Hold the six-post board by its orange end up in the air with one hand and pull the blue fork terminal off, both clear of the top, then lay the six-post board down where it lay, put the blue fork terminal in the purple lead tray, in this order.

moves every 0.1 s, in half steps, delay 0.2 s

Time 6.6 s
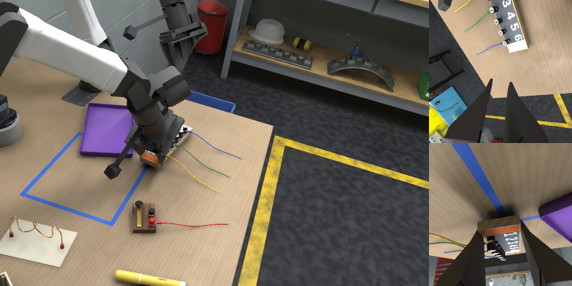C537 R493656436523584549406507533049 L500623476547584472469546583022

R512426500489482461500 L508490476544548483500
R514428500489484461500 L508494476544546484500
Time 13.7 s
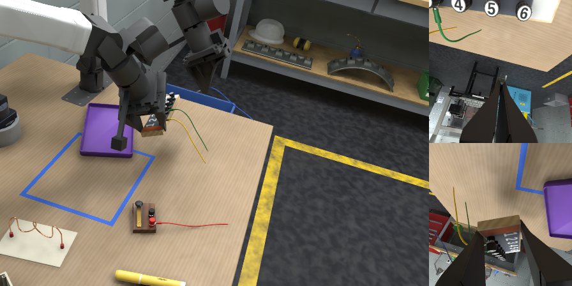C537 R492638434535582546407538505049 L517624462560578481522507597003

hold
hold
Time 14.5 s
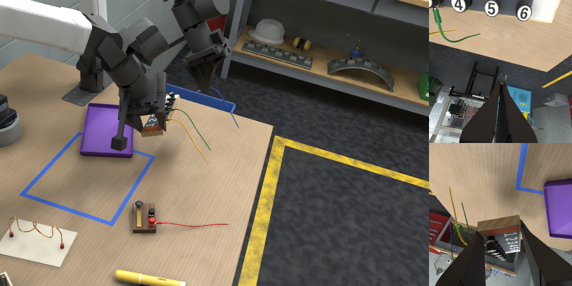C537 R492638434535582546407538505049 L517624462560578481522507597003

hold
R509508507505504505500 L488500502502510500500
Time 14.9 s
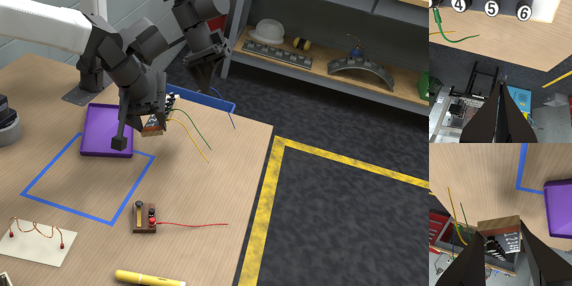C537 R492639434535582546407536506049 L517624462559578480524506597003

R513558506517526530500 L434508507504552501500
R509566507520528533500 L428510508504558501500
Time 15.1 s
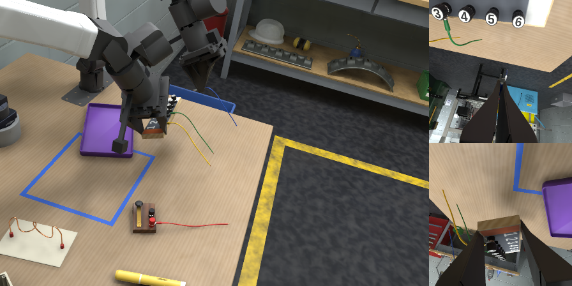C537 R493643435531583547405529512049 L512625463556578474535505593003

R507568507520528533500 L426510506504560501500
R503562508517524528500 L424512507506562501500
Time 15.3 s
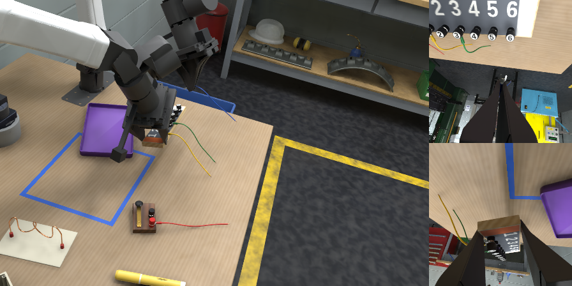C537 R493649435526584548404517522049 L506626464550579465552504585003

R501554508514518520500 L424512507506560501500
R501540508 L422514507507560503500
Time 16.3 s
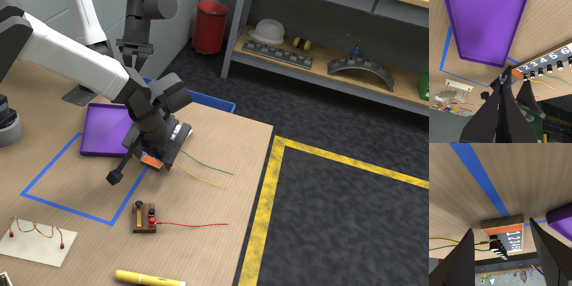C537 R494662436521583552406501535075 L470633467501584446600502504003

L470510505502524502500
L482506503502514502500
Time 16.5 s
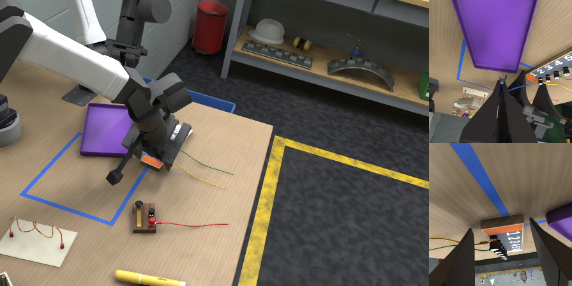C537 R494662436521583552406501535075 L466635468494585447600502492003

L492504501500506500500
hold
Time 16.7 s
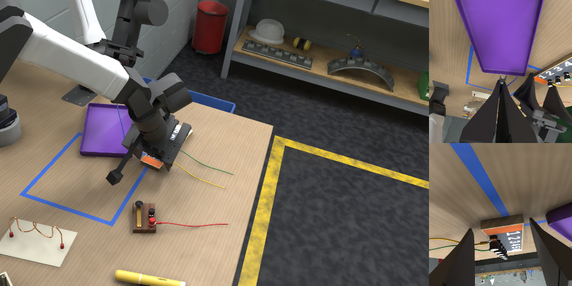C537 R494662436521583552406501535075 L464635468491585448599503487003

L498500500
hold
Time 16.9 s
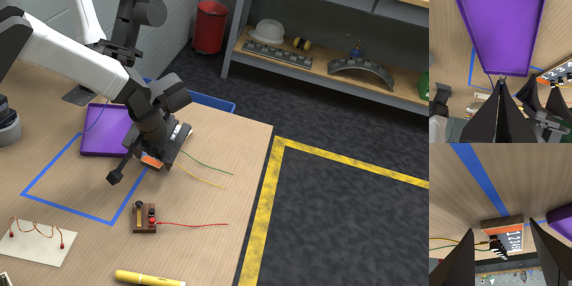C537 R494662436521583552406501535075 L464636468491585448599503487003

hold
hold
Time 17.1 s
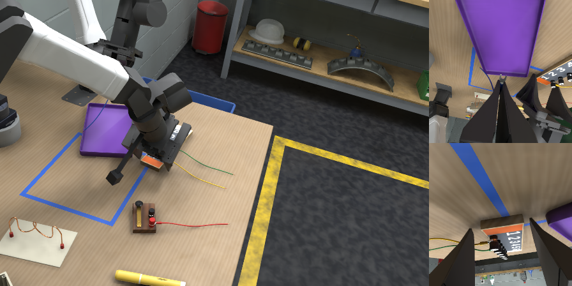C537 R494662436521583552406501535075 L464636468491585448599503487003

hold
hold
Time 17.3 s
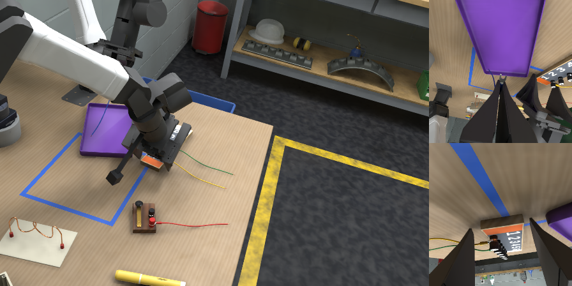C537 R494662436521583552406501535075 L464636468491585448599503487003

hold
hold
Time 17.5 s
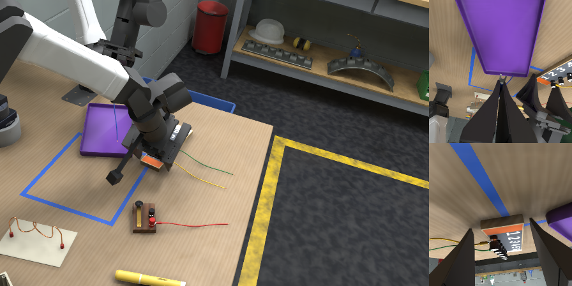C537 R494662436521583552406501535075 L464636468491585448599503487003

hold
hold
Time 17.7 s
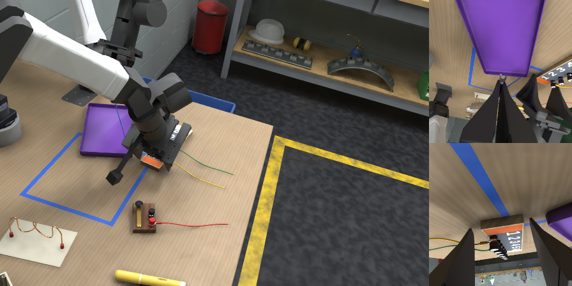C537 R494662436521583552406501535075 L464636468491585448599503487003

hold
hold
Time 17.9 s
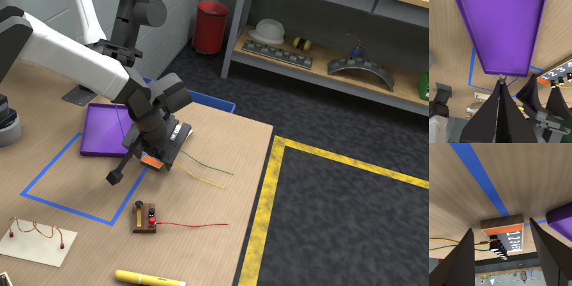C537 R494662436521583552406501535075 L464636468491585448599503487003

hold
hold
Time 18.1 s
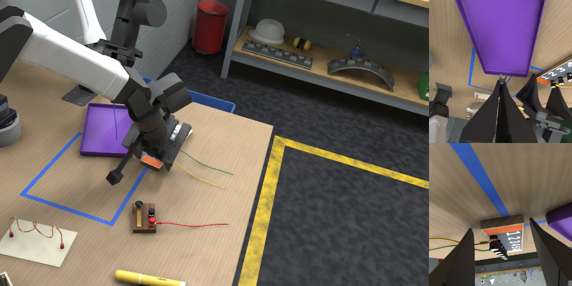C537 R494662436521583552406501535075 L464636468491585448599503487003

hold
hold
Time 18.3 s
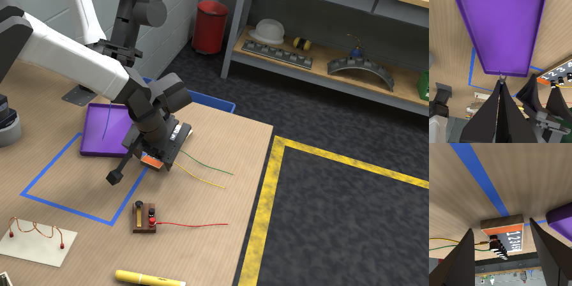C537 R494662436521583552406501535075 L464636468491585448599503487003

hold
hold
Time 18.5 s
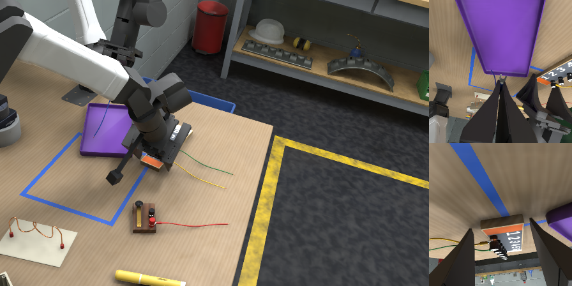C537 R494662436521583552406501535075 L464636468491585448599503487003

hold
hold
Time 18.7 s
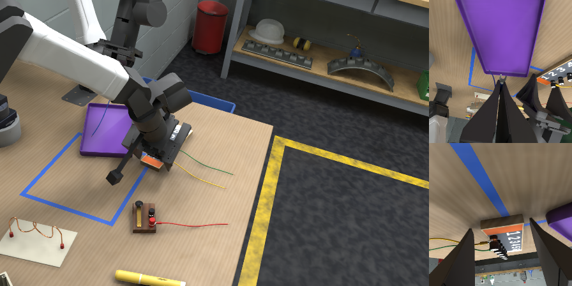C537 R494662436521583552406501535075 L464636468491585448599503487003

hold
hold
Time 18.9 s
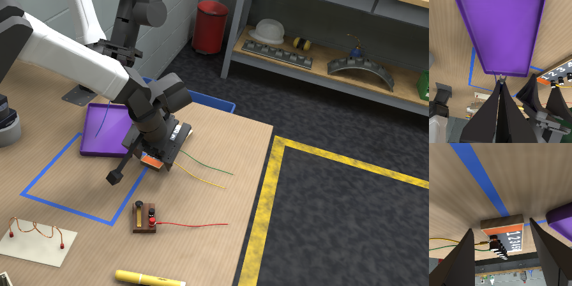C537 R494662436521583552406501535075 L464636468491585448599503487003

hold
hold
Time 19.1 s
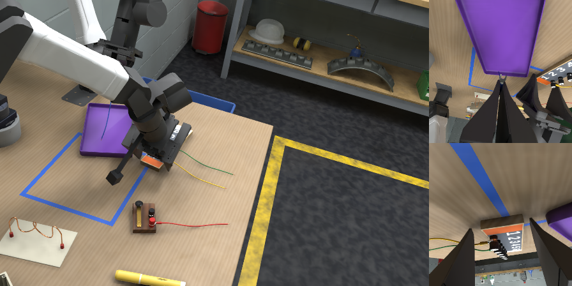C537 R494662436521583552406501535075 L464636468491585448599503487003

hold
hold
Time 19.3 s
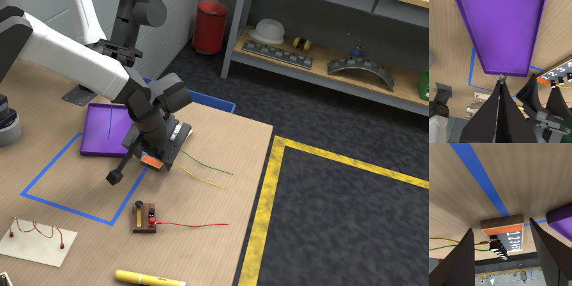C537 R494662436521583552406501535075 L464636468491585448599503487003

hold
hold
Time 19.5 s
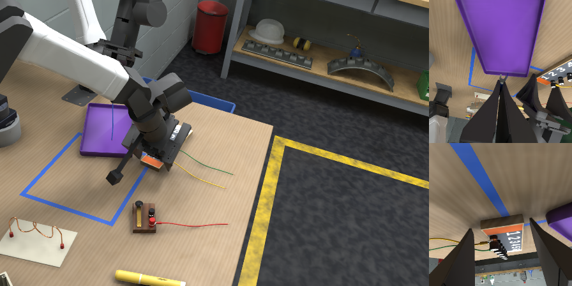C537 R494662436521583552406501535075 L464636468491585448599503487003

R492488499 L498514502
R487470496 L499530508
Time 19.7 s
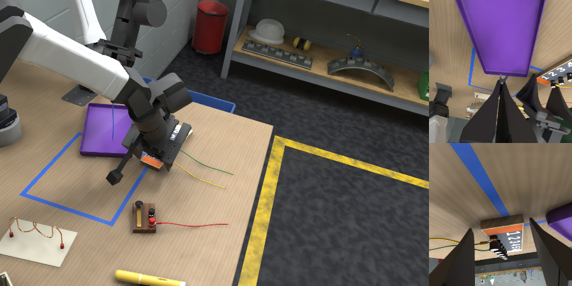C537 R494662436521583552406501535075 L464636468491585448599503487003

R477446484 L498550514502500498500
R469432471500500500500 L497564521501500496500
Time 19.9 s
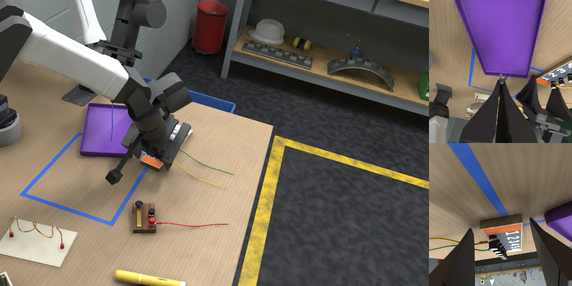C537 R493660435520583553406500535075 L464638469491585448599503487003

R459430458 L500572524501500496500
R453438451 L502570526499500496500
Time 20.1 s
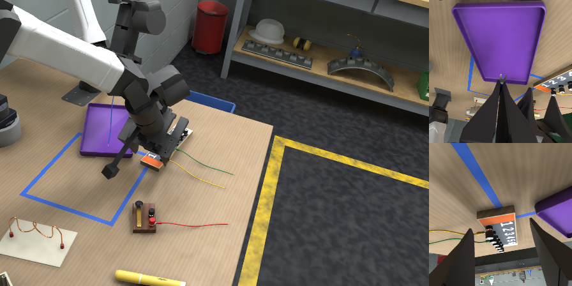C537 R490654433520583553406500535075 L463644471492585449599502487003

R451450451 L502560524499500496500
R457462459 L501548520
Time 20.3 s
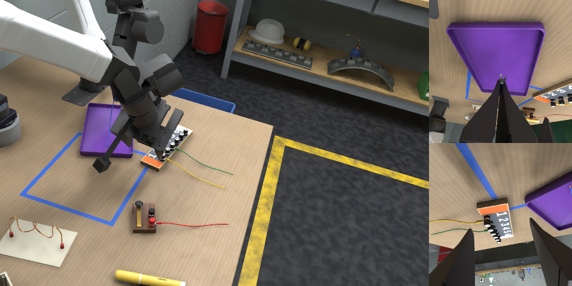C537 R486648428520583552406500535075 L463651474493586449599501487003

R464474466 L500534514500500498500
R473482474 L499522508
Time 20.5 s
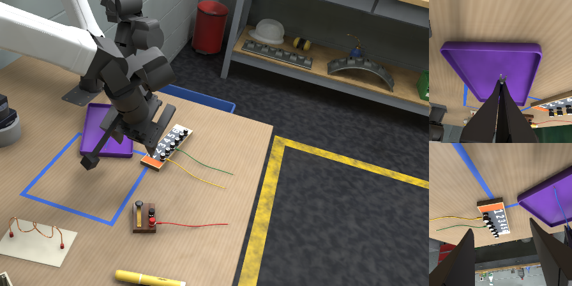C537 R482644424520583552406500535075 L463656476494586449599500487003

R483490485
hold
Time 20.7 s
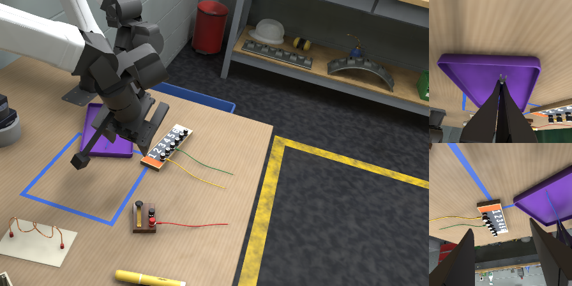C537 R479642421520583552406500535075 L463658477494586449599499487003

hold
hold
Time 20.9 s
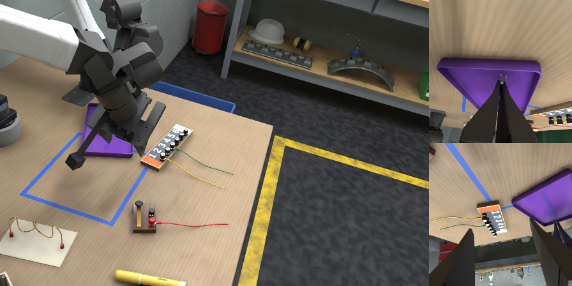C537 R478642421520583552406500535075 L463658477494586449599499487003

L500500500500500500519
hold
hold
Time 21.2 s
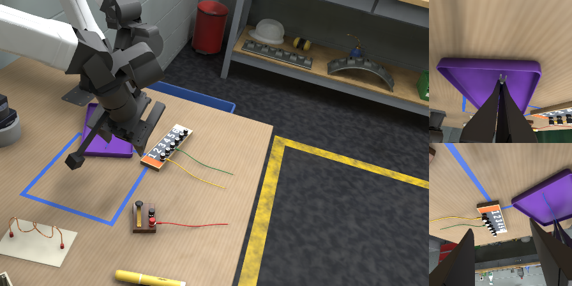C537 R478642421520583552406500535075 L463658477494586449599499487003

hold
L502490500
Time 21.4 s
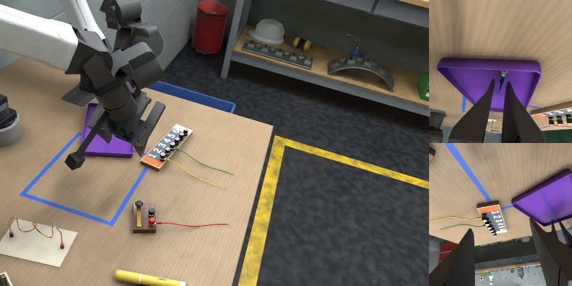C537 R478642421520583552406500535075 L463658477494586449599499487022

L502474502
L501452504
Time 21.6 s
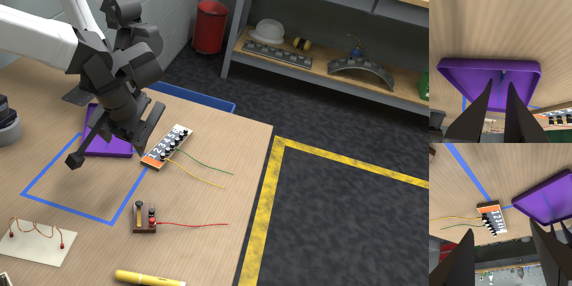C537 R478642421520583552406500535075 L463658477494586449599499487022

L499430506
L499422508500500500540
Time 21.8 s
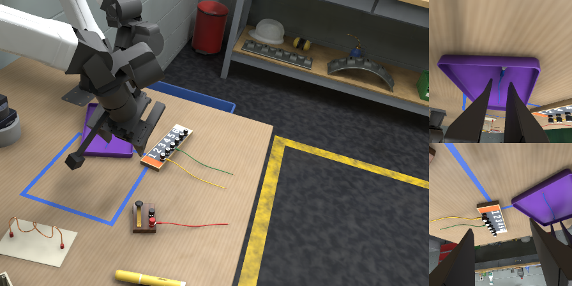C537 R478642421520583552406500535075 L464655477494586449599499487022

L500426510500500500540
L500440510500502500537
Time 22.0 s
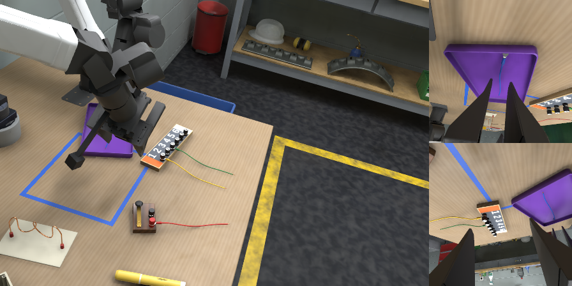C537 R478642421520583552406500535075 L464648478494586449599499487027

L499456508
L499472506
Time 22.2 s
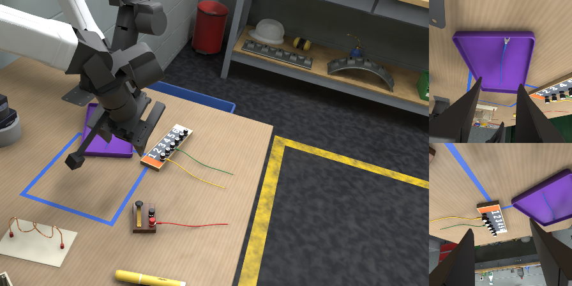C537 R478642421520583552406500535075 L464642479495586449599499487062

L498486502
hold
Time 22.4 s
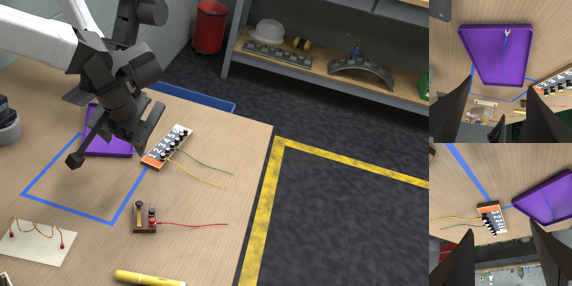C537 R478642421520583552406500535075 L464638479494586449599499487075

hold
hold
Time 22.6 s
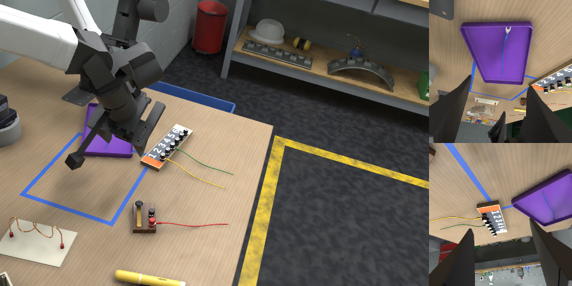C537 R478642421520583552406500535075 L464637480494586449599499487075

hold
hold
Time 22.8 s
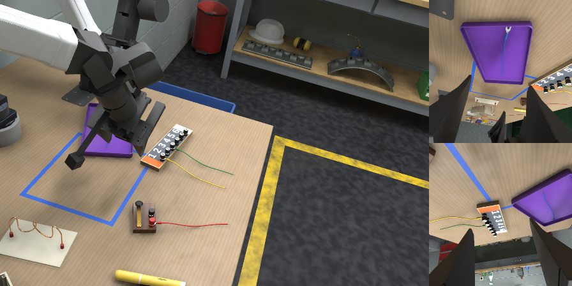C537 R478642421520583552406500535075 L464637480494586449599499487075

hold
hold
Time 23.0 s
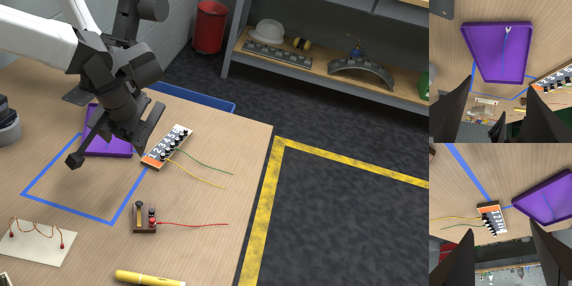C537 R478642421520583552406500535075 L464637480494586449599499487075

hold
hold
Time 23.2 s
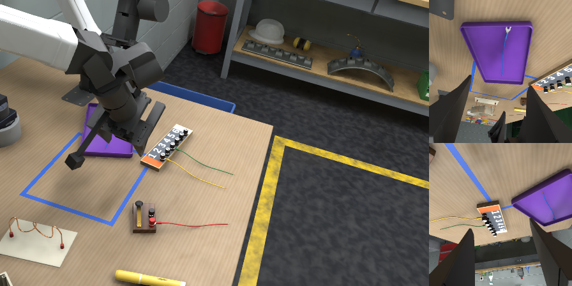C537 R478642421520583552406500535075 L464637480494586449599499487075

hold
hold
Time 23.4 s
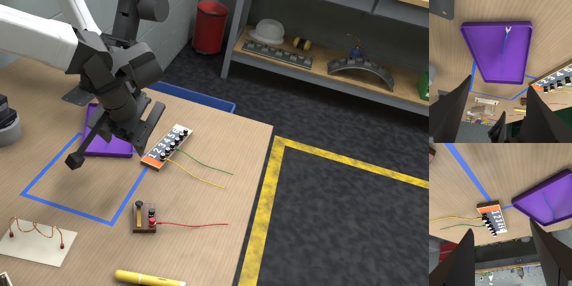C537 R478642421520583552406500535075 L464637480494586449599499487075

done
